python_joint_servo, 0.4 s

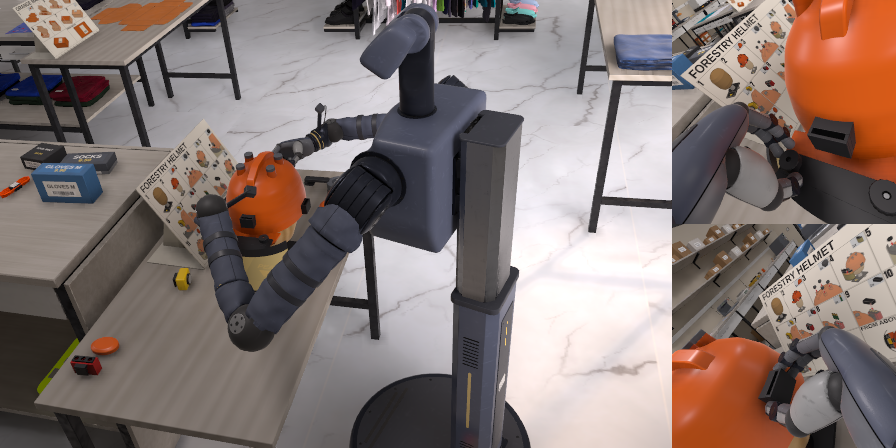R joints 36 48 -46 77 144 -49 -10, 563 -164 225, -26 95 -18, 96 27 1, 29, tips 14 24 124, 23 68 125, 5 68 125, -10 43 56, -22 42 51. L joints 30 41 -32 113 54 -66 16, 527 137 196, 1 -26 -97, -87 48 -14, 27, tips 16 -27 123, 24 -70 126, 6 -68 125, -10 -42 56, -22 -41 51. Torso joints 736. Base. Camera -478 1104 1163, 46 -67 -58, -86 -51 -9
right.servo_j([0.633, 0.829, -0.802, 1.348, 2.513, -0.862, -0.172])
right.gripper.move(0.029)
right.move_thumb(0.014, 0.024, 0.124)
right.move_index(0.023, 0.068, 0.125)
right.move_middle(0.005, 0.068, 0.125)
right.move_ring(-0.010, 0.043, 0.056)
right.move_little(-0.022, 0.042, 0.051)
left.servo_j([0.525, 0.710, -0.553, 1.966, 0.944, -1.144, 0.288])
left.gripper.move(0.027)
left.move_thumb(0.016, -0.027, 0.123)
left.move_index(0.024, -0.070, 0.126)
left.move_middle(0.006, -0.068, 0.125)
left.move_ring(-0.010, -0.042, 0.056)
left.move_little(-0.022, -0.041, 0.051)
torso.move(0.736)
base.move(0.000, 0.000, 0.000)

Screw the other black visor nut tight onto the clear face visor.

right.servo_j([0.634, 0.827, -0.802, 1.345, 2.512, -0.864, -0.173])
right.gripper.move(0.014)
right.move_thumb(0.019, 0.067, 0.104)
right.move_index(0.020, 0.042, 0.116)
right.move_middle(0.005, 0.047, 0.116)
right.move_ring(-0.011, 0.043, 0.056)
left.servo_j([0.431, 0.453, -0.602, 2.146, 0.099, -1.583, 1.064])
left.gripper.move(0.010)
left.move_thumb(0.016, -0.039, 0.121)
left.move_index(0.023, -0.061, 0.124)
left.move_middle(0.006, -0.062, 0.124)
left.move_ring(-0.010, -0.041, 0.061)
left.move_little(-0.022, -0.040, 0.055)
base.move(0.000, 0.000, 0.001)
